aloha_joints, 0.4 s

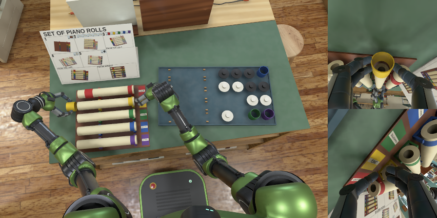R joints -27 21 89 -4 -80 -97, 583 122 43, 2 67 -75, -71 53 46, 17, tips 0 -18 145, 12 17 147, -12 16 147. L joints 42 34 66 49 -87 152, 587 483 46, -2 -56 -83, 100 -3 0, 42, tips 0 30 145, 12 -30 146, -12 -29 146. Torso joints 608. Base. Camera 159 47 1194, 30 -3 -95, -12 -99 0
[0.725, 0.592, 1.157, 0.855, -1.510, 2.658, 0.33, 0.000, 0.030, 0.145, 0.012, -0.030, 0.146, -0.012, -0.029, 0.146, -0.477, 0.358, 1.561, -0.068, -1.397, -1.702, 0.14, 0.000, -0.018, 0.145, 0.012, 0.017, 0.147, -0.012, 0.016, 0.147, 0.608, 0.000, 0.000, 0.000]

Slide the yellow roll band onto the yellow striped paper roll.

[0.699, 0.555, 1.253, 0.795, -1.504, 2.684, 0.22, 0.000, 0.019, 0.143, 0.012, -0.019, 0.144, -0.012, -0.021, 0.145, -0.478, 0.358, 1.562, -0.068, -1.397, -1.702, 0.14, 0.000, -0.017, 0.146, 0.012, 0.017, 0.147, -0.012, 0.017, 0.147, 0.608, 0.000, 0.000, 0.000]
